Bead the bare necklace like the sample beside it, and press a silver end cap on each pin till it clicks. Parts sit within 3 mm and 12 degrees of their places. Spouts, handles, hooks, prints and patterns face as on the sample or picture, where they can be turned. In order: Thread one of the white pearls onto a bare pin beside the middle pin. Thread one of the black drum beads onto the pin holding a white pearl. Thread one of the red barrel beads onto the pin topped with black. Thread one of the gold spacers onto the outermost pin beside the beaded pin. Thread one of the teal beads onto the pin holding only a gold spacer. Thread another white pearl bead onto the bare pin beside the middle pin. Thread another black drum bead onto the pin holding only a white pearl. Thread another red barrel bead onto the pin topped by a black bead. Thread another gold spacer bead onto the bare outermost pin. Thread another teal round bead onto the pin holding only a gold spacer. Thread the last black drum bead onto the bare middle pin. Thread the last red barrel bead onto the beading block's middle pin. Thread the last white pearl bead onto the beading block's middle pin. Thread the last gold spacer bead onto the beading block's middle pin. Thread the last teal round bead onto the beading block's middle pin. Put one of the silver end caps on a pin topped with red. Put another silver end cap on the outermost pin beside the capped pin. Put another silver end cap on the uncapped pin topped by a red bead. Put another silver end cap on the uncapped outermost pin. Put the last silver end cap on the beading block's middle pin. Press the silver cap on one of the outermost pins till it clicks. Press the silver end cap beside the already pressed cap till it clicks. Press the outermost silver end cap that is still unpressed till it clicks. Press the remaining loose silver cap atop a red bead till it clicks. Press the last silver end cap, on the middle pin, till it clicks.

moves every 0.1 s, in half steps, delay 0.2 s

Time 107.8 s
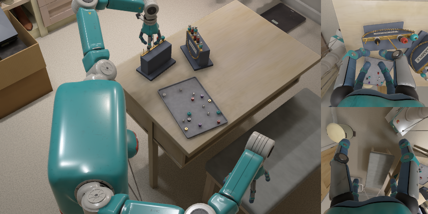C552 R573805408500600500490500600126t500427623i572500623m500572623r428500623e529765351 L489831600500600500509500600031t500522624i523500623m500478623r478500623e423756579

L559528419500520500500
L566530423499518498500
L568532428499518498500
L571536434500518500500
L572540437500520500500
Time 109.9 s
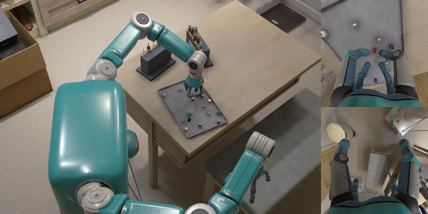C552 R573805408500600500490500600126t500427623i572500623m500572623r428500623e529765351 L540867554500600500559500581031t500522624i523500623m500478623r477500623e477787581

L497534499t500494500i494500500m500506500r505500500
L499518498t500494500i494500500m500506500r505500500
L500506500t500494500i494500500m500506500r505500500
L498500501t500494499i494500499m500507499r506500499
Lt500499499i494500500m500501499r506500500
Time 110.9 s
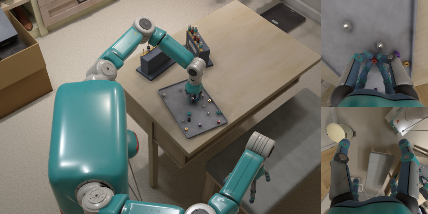C552 R573805408500600500490500600126t500427623i572500623m500572623r428500623e529765351 L540877554500600500559500581010t500511624i512500623m500487624r488500623e479792580

L497468499
L494446501500492500500r512500494
L486430504500486500500t500490495
L469422514500484500500
L449420524500482500500
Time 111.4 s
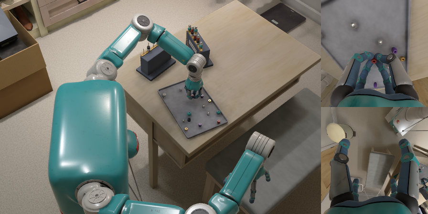C552 R574806408500600500490500600126t500427623i572500623m500572623r428500623e529765351 L539869554500600500556500583009t500510623i511500623m500488624r489500623e478789580

L437424531500482500500
L429432538500482500500
L427440543500484500500
L426444550498482501500
L428448554498482501500
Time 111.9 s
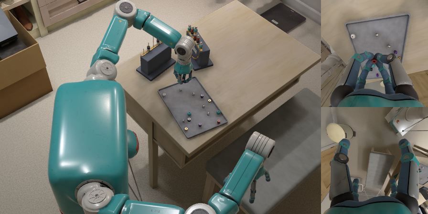C552 R573805408500600500490500600126t500427623i572500623m500572623r428500623e529765351 L524850562500600500542500591009t500510624i511500623m500488624r489500623e462776585

L430452559500484500500
L432456563501484502500
L434458566501482502500
L436460570500482500500
L439462573500484500500
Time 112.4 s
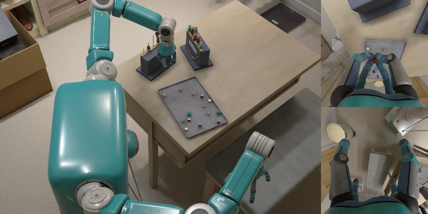C552 R573805408500600500490500600126t500427623i572500623m500572623r428500623e529765351 L504836579500600500525500597009t500510624i511500623m500488624r489500623e435761583

L442466578500484500500
L447470580500482500500e460488486
L456476576500482500500
L464482565500484500500
L475490549501484502500
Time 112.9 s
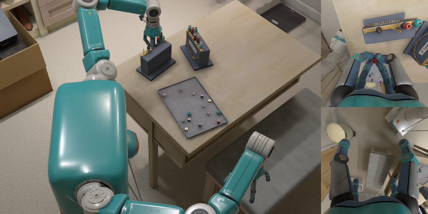C552 R573805408500600500490500600126t500427623i572500623m500572623r428500623e529765351 L489827600500600500509500600009t500510624i511500623m500488624r489500623e422755578

L483496534501482502500
L491500519500486500500
L496500511500490500500
hold
hold
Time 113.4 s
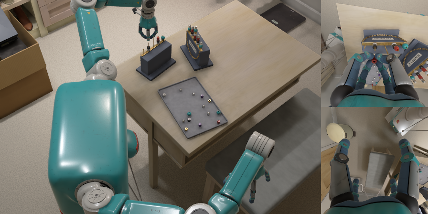C552 R573805408500600500490500600126t500427623i572500623m500572623r428500623e529765351 L485827608500600500497500600009t500510624i511500623m500488624r489500623e422755578

L499498498
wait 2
L498498501
Li487499493r512499493
hold
L500500500
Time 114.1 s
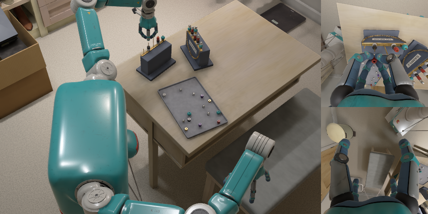C552 R573805408500600500491500600126t500427623i572500623m500572623r428500623e529765351 L485827609500600500495500600009t500510624i511500623m500488624r489500623e422755578

L500514500
L498528501
L498528501
L498518501
L497512499
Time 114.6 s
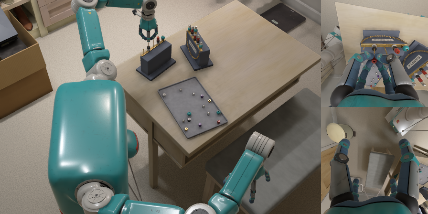C552 R573805408500600500490500600126t500427623i572500623m500572623r428500623e529765351 L485830609500600500495500600009t500510624i511500623m500488624r489500623e423755579

L497514499
L497522499
L500526500
L500522500
L500512500i487499493m501516492r512499494
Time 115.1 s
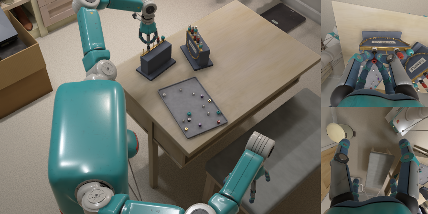C552 R573805408500600500490500600126t500427623i572500623m500572623r428500623e529765351 L485836609500600500495500600009t500510624i511500623m500488624r489500623e424756579

L497504499i487499493m501516492r512499494
Li487499492m501516491r512499493
Li487499493m501516491r512499493
Li487499493m501516491r512499493
Lt500492496i490499495m501512494r509499495
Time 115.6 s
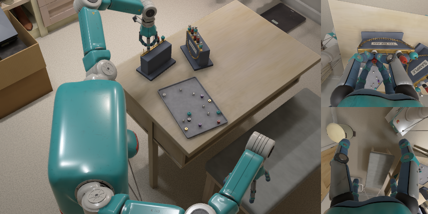C552 R573805408500600500490500600126t500427623i572500623m500572623r428500623e529765351 L485839609500600500496500600009t500510624i511500623m500488624r489500623e425757580

L500498500t500497499i496500499m500504499r503500499
L500500500t500501500i501500500m500499500r499500500
Lt500502500i502500500m500498500r498500500
L497496499t500503499i503500499m500497499r497500499
L497482499t500504499i504500499m500496499r496500499
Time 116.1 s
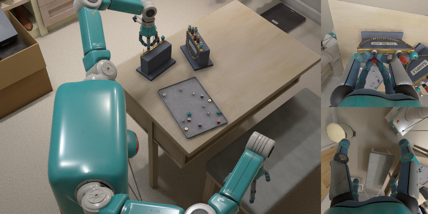C552 R573805408500600500490500600126t500427623i572500623m500572623r428500623e529765351 L485839609500600500496500600012t500512624i513500624m500486625r487500623e426757580

L499464498t500508499i508500499m500493499r492500500
L506452484500504500500t500507500i506500500m500495500r494500501
L513452467500506500500
L525470440500508500500m500499500e495500498
L538490416500508500500e504508505
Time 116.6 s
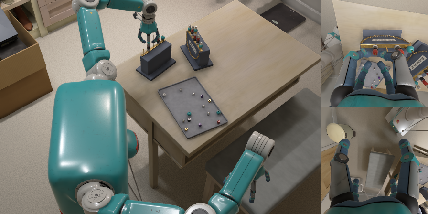C552 R573805408500600500490500600126t500427623i572500623m500572623r428500623e529765351 L486832606500600500497500600026t500520623i520500622m500480623r480500623e424755579

L544504405500508500500
L544510405500508500500
L543516403500510500500
L542518405500510500500
L542520405498508501500
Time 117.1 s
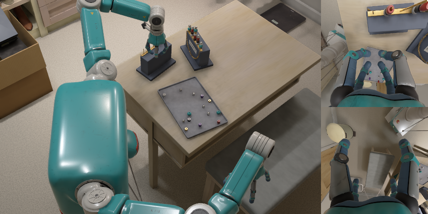C552 R573805408500600500490500600126t500427623i572500623m500572623r428500623e529765351 L497832584500600501505499600028t500521623i520500623m500480623r480500623e427757580

L541522408497508499500
L542524405499508498500
L542524405500508500500
L541526408500508500500
L541530408500508500500e596540497
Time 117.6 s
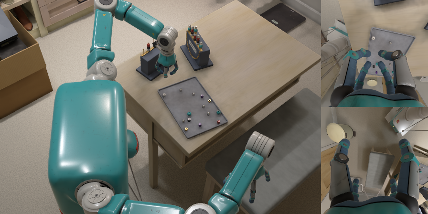C552 R573805408500600500490500600126t500427623i572500623m500572623r428500623e529765351 L510839555500600500514500599028t500521623i520500623m500480623r480500623e447767586

L542532410500508500500e601540488
L544532409499510498500e598548483
L540536411499510498500e595554476
L537540414500508500500e596554464
L537548414500508500500e591552458
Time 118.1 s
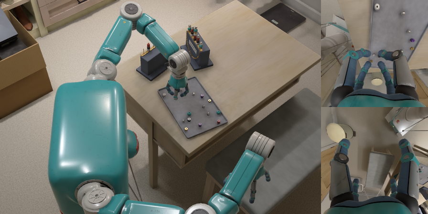C552 R573805408500600500491500600126t500427623i572500623m500572623r428500623e529765351 L521848533500600500521500598028t500521623i520500623m500480623r480500623e468776584

L535552419499508498500
L529552435499508498500
L520550453500508500500
L510538473500506500500
L504524489499504498500
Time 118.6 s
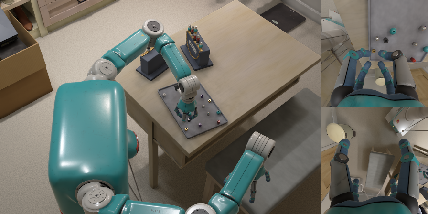C552 R574806408500600500491500600126t500427623i572500623m500572623r428500623e529765351 L530862513500600500528500596028t500521623i520500623m500480623r480500623e490790573

L499510498499504498500
L497502499
hold
hold
hold
L498520501t500496500i497500501m500503500r503500500
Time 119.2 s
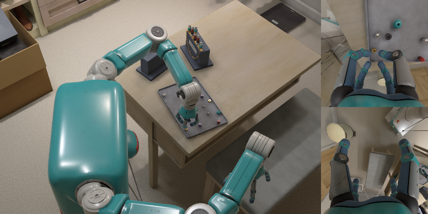C552 R573805408500600500490500600126t500427623i572500623m500572623r428500623e529765351 L531867510500600500532500595028t500521623i520500623m500480623r480500623e494795570

L497540499t500497499i497500499m500505498r504500498
L499540498t500493497i491500496m500510496r510500496
L503528501t500499499i498500499m500502499r501500499
L501518502t500497499i495500499m500504499r504500499
L501512502t500495498i493500497m500507497r507500497
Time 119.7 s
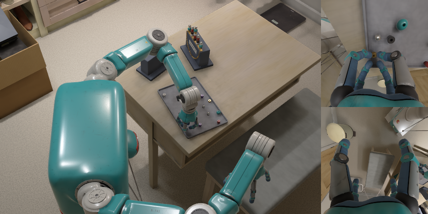C552 R574806408500600500490500600126t500427623i572500623m500572623r428500623e529765351 L531874510500600500532500595016t500516622i515500621m500486621r486500621e494799569

L505504502t500493497i491500496m500509496r509500496
L509500505t500503502i503500502m500497502r497500502
L511498506i509500505m500490505r492500505
L510498507i510500505r492500504
Li505500502m500495502
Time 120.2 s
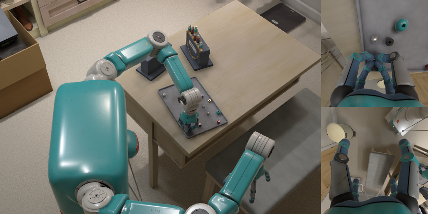C552 R573805408500600500490500600126t500427623i572500623m500572623r428500623e529765351 L533877511500600500532500595011t500513621i511500620m500489620r489500620e494801568

L501496502i501500500m500499500
L500496500i499500499
hold
Lt500504500i503500500m500497500r497500500
L500498500
hold
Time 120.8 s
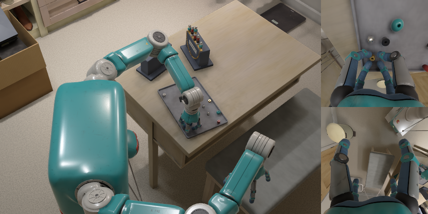C552 R573805408500600500490500600126t500427623i572500623m500572623r428500623e529765351 L534877512500600500532500595022t500518623i518500623m500482623r482500623e494801568

hold
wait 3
L492498497
L487498495
L489496496
L495496498
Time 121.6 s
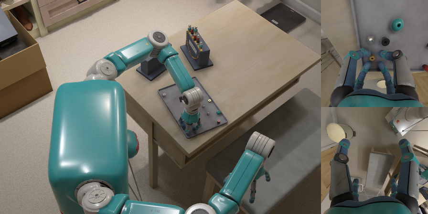C552 R573805408500600500490500600126t500427623i572500623m500572623r428500623e529765351 L534877512500600500532500595027t500521623i521500623m500480623r480500623e494801568

hold
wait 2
L499498503t500495500i495500500m500505500r505500500
L501500502
L501500502t500495500i494500500m500506500r505500500
Lt500495500i494500500m500506500r506500500
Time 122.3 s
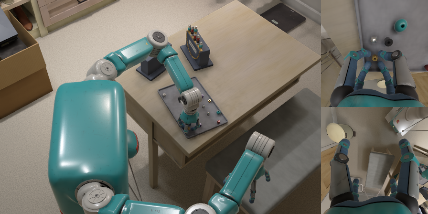C552 R573805408500600500490500600126t500427623i572500623m500572623r428500623e529765351 L533877512500600500532500595021t500517623i518500624m500483624r483500623e494801568

Lt500495500i494500500m500506500r506500500
Lt500495500i494500499m500506499r506500499
Lt500495500i494500499m500506499r506500499
Lt500498499i495500498m500505498r505500498
Lt500495497i490500495m500510495r509500495
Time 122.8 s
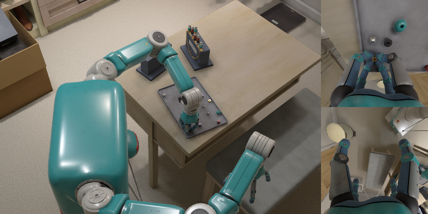C552 R573805408500600500490500600126t500427623i572500623m500572623r428500623e529765351 L533877512500600500532500595010t500512624i512500624m500488624r488500624e494801568

Lt500494496i490500494m500510494
hold
Lt500495497i491500495
hold
Li492500496
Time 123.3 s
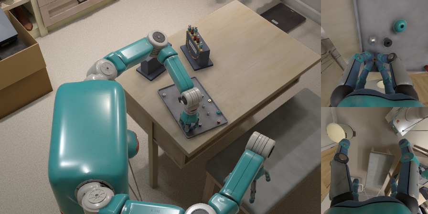C552 R573805408500600500490500600126t500427623i572500623m500572623r428500623e529765351 L533877512500600500532500595009t500511623i511500623m500489623r489500623e494801568

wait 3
L498494501
L498482501
L498466501500498500500
L493444508500496500500e493466512
L485430520500494500500e482452522
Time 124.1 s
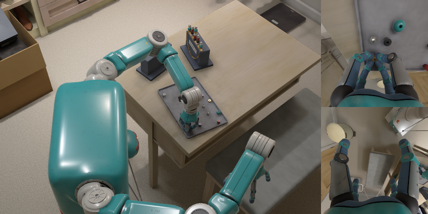C552 R573805408500600500490500600126t500427623i572500623m500572623r428500623e529765351 L533875512500600500532500595009t500511623i511500623m500489623r489500623e494800569

L473424541500492500500e460444537
L461428563500490500500
L452434577500492500500
L447442585500492500500
L446450587500492500500
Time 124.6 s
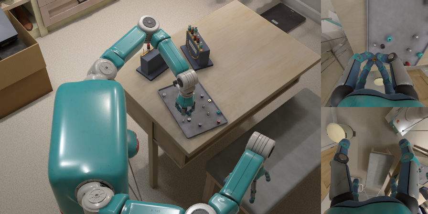C552 R573806408500600500490500600126t500427623i572500623m500572623r428500623e529765351 L526856525500600500524500597009t500511623i511500623m500489623r489500623e481785579

L447454589501492502500
L445458590501492502500m500508496r508501496
L445462590500492500500
L445464590500490500500
L446466592500490500500
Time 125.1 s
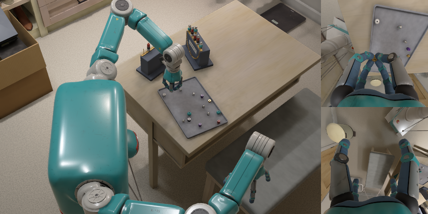C552 R573805408500600500490500600126t500427623i572500623m500572623r428500623e529765351 L513845546500600500518500598009t500511623i511500623m500489623r489500623e458773586

L446468592500492500500
L445470594500492500500
L444472592501492502500e427470477
L444474592501492502500e435476475
L445476594500492500500e444476475
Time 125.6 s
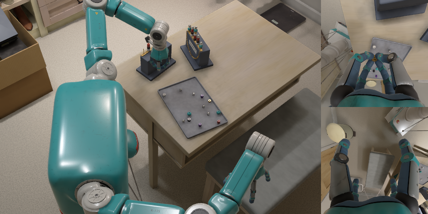C552 R573805408500600500490500600126t500427623i572500623m500572623r428500623e529765351 L498837571500600500509500600009t500511623i511500623m500489623r489500623e432759582

L444478592500492500500e456480476
L450482583500492500500
L457488573500490500500
L468492555500490500500
L478498537501492502500
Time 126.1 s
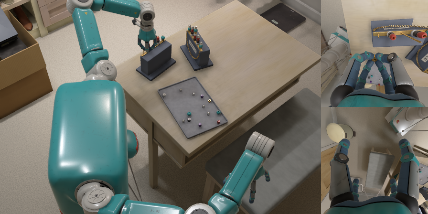C552 R573805408500600500490500600126t500427623i572500623m500572623r428500623e529765351 L484831595500600500502500600009t500511623i511500623m500489623r489500623e419753576

L487500519501494502500
L494502507502496499500
L497500504
hold
hold
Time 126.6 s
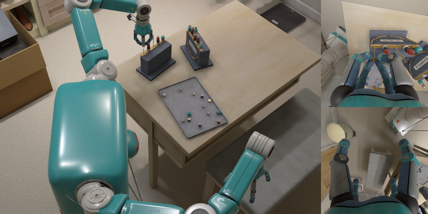C552 R573805408500600500491500600126t500427623i572500623m500572623r428500623e529765351 L479832602500600500496500600009t500511623i511500623m500489623r489500623e417752575

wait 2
L499516498t500494497i492501496r508501496
L499530498i492501496r508501496
L499530498i492501496r508501496
L498518501i492501496r508501496
L497514499i492501496r508501496
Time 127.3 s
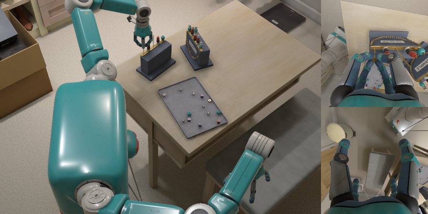C552 R573805408500600500490500600126t500427623i572500623m500572623r428500623e529765351 L479835602500600500496500600009t500511623i511500623m500489623r489500623e418753576

L498512501i492501496r508501496
L500516500i492501496r508501496
L500522500i492501496r508501496
L497528499i492501496r508501496
L497528499i492501496r508501496
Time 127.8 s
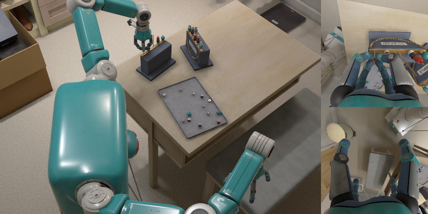C552 R573805408500600500490500600126t500427623i572500623m500572623r428500623e529765351 L479840603500600501496499600009t500511623i511500623m500489623r489500623e420754577

L500520500i492501496r508501496
L500510500i492501496r508501496
Li492501496r508501496
Li492501496r508501496
L497498499i492501496r508501496
